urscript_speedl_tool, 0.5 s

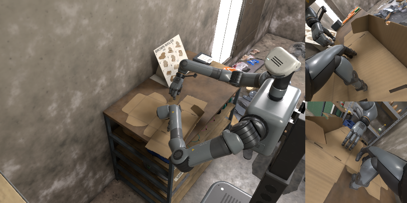R 153 1191 1328, -8 99 -12, -54 -14 -83, 27, tips 17 16 107, 27 76 109, 6 44 75, -13 40 67. L 122 1233 1126, 0 100 3, -47 3 -88, 96, tips 17 12 121, 29 -106 123, 6 -107 124, -18 -107 121. Base. Camera 1249, 0 68 73, 100 0 0

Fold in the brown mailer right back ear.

speedl(in_tool([-0.013, -0.058, 0.069, 0.06, 0.01, 0.00]), a=5) # right
rq_move(183) # right
set_thumb([-0.002, 0.000, 0.000]) # right
set_index([0.000, 0.000, 0.000]) # right
set_middle([0.000, 0.000, 0.000]) # right
set_ring([0.000, 0.000, 0.000]) # right
speedl(in_tool([0.000, 0.000, 0.000, 0.00, 0.00, 0.00]), a=5) # left
rq_move(25) # left
set_thumb([0.000, 0.000, 0.000]) # left
set_index([0.000, 0.000, 0.000]) # left
set_middle([0.000, 0.000, 0.000]) # left
set_ring([0.000, 0.000, 0.000]) # left
set_base([0.000, 0.000, 0.002])
